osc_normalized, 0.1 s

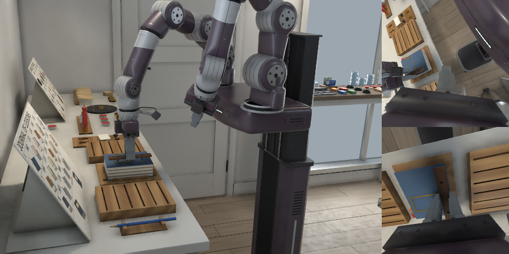R 440 26 953, -1 0 -100, 1 100 0, 21. L 242 98 1072, 3 -53 -85, -77 54 -36, 0. Base. Camera 645 1284 1426, -30 -91 -28, -95 30 3

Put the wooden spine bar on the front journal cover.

[0.000, 0.000, -0.013, 0.000, 0.000, 0.000, 0.85, 0.000, 0.000, 0.000, 0.000, 0.000, 0.000, 0.99, 0.000, 0.000, 0.000]
